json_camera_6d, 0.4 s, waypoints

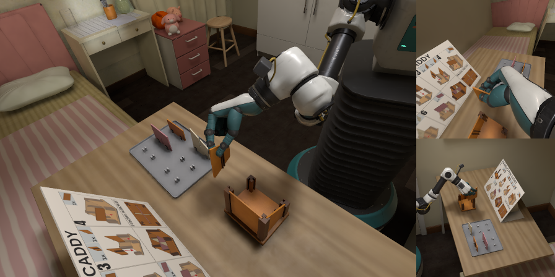R 17 23 510, -27 96 11, -81 -29 50, 1, tips 15 36 125, 24 51 126, 6 53 125, -10 41 62, -21 40 56. Base. Camera 601, -11 -70 -71
{"arm": {"position": [0.017, 0.023, 0.510], "rotation": [-0.513, -0.049, -0.857, -0.813, -0.292, 0.504], "gripper": 0.001, "thumb": [0.015, 0.036, 0.125], "index": [0.024, 0.051, 0.126], "middle": [0.006, 0.053, 0.125], "ring": [-0.010, 0.041, 0.062], "little": [-0.021, 0.040, 0.056]}, "base": [0.000, 0.000, 0.000]}

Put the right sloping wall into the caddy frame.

{"arm": {"position": [0.053, 0.035, 0.505], "rotation": [-0.655, -0.108, -0.748, -0.636, -0.455, 0.623], "gripper": 0.000, "thumb": [0.017, 0.043, 0.124], "index": [0.023, 0.047, 0.124], "middle": [0.006, 0.050, 0.124], "ring": [-0.010, 0.042, 0.062], "little": [-0.021, 0.040, 0.056]}, "base": [0.000, 0.000, 0.000]}
